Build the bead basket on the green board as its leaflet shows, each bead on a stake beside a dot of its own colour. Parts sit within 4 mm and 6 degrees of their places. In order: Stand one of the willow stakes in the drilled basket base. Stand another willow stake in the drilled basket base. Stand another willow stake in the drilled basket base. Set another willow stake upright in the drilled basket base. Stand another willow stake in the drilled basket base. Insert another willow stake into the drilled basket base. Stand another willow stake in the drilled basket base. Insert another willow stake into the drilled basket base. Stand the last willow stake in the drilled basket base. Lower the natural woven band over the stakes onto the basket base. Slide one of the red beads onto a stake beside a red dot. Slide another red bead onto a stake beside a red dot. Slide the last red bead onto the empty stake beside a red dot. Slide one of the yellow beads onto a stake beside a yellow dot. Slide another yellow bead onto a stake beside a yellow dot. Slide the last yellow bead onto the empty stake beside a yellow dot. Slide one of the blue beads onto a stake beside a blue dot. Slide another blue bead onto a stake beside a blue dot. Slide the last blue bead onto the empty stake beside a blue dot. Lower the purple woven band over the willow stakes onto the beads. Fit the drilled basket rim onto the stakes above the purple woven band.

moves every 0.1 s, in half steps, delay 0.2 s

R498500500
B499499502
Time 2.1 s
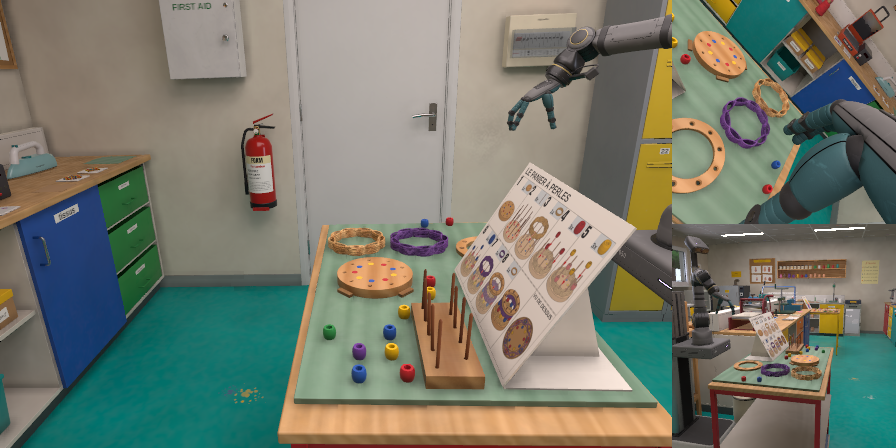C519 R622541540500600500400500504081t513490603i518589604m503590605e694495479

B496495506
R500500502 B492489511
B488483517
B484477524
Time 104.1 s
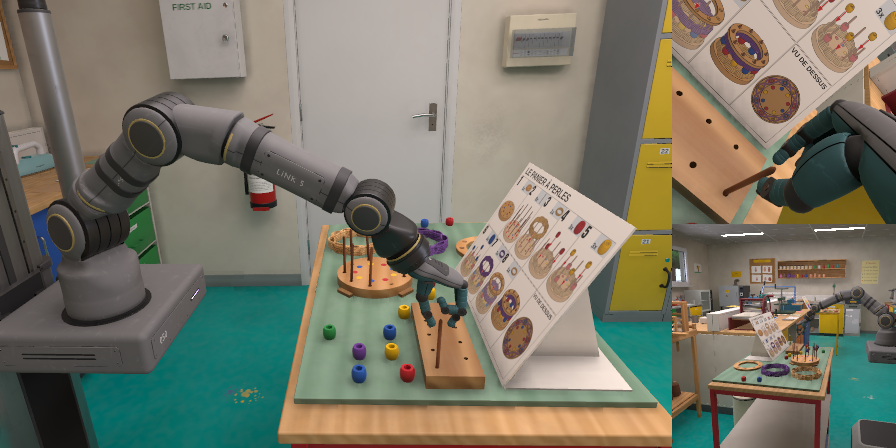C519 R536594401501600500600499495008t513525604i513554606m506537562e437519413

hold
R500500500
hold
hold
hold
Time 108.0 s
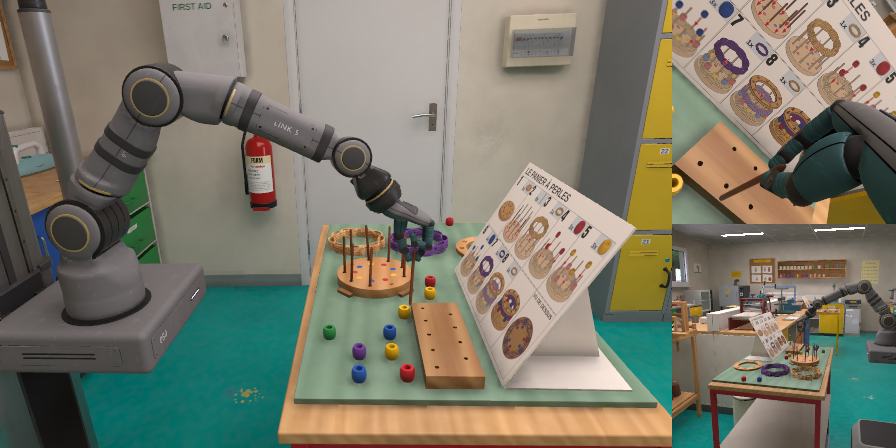C519 R531582440502600501600498495000t513531604i514546605m506537558e430508432

R480504633
R484502613502500498500
R489502589
R494500554
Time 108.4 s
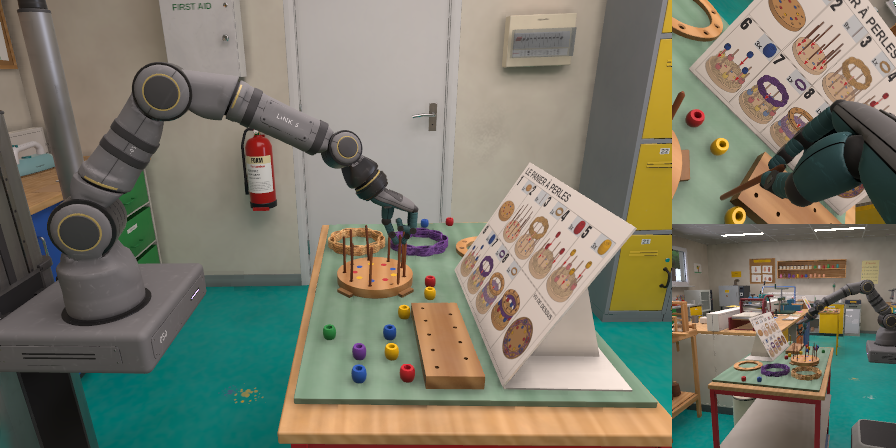C519 R528583462503600502600497494000t513530604i514546605m506537558e429508443

hold
hold
hold
hold
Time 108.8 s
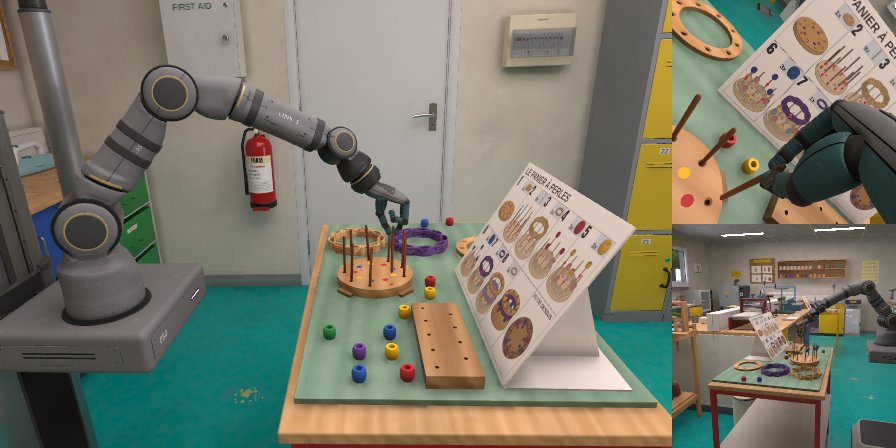C519 R526583474504600503600497494000t513530604i514546605m506537558e429509449

hold
hold
hold
R501500496
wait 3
R500514500
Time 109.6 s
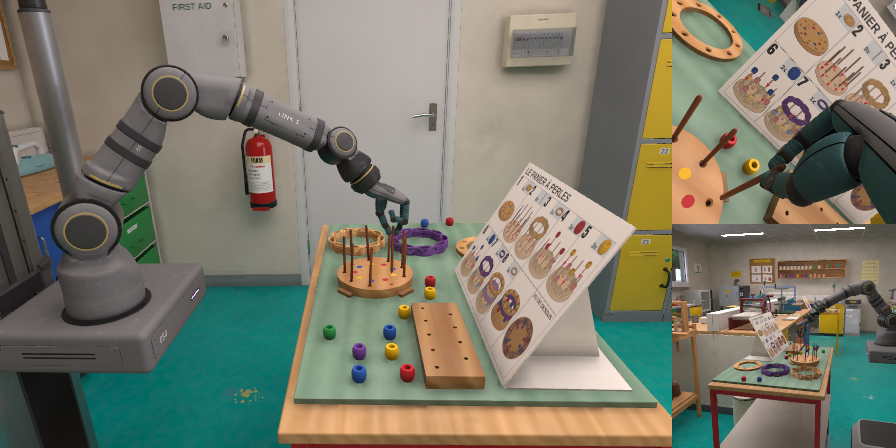C519 R526584474504600503600497495000t513530604i514546605m506537558e429509448

R500526502
R498534502
R500530502
R500524500
R500520498
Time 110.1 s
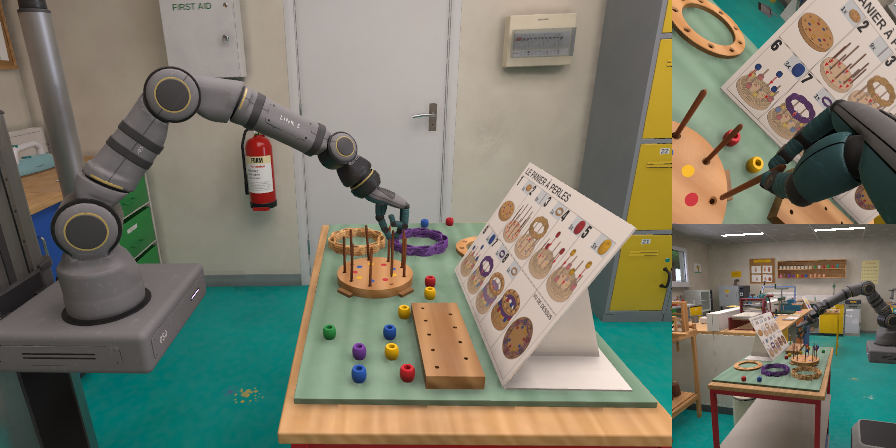C519 R526587474503600503600497495000t513530604i514546605m506537558e429510449

R500520498
R500520498
R502522500
R504522501
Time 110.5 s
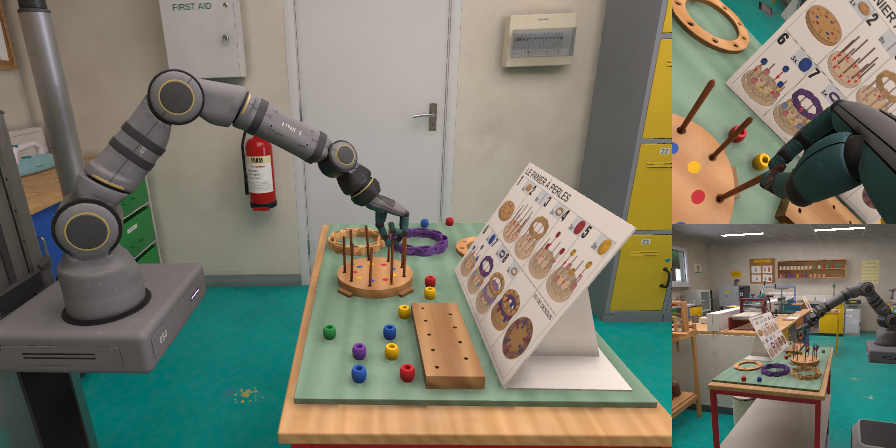C519 R526591474504600503600497495000t513530604i514546605m506537558e430511450

hold
hold
R500502498
hold
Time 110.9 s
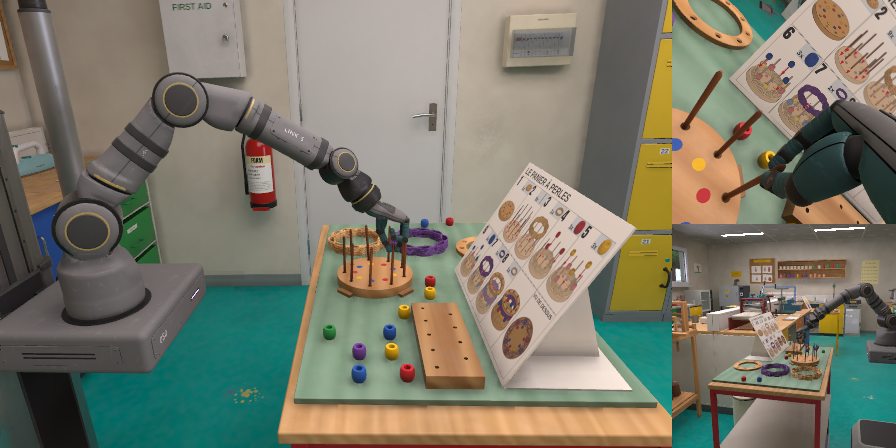C519 R527594475503600503600497495000t513530604i514546605m506537558e432513451

hold
Rt500501500i500499500
Rt500501500i500499500
Rt500499500i500501500
Rt500498500i500502500
Rt500497500i500503500
Rt500497500i499503500
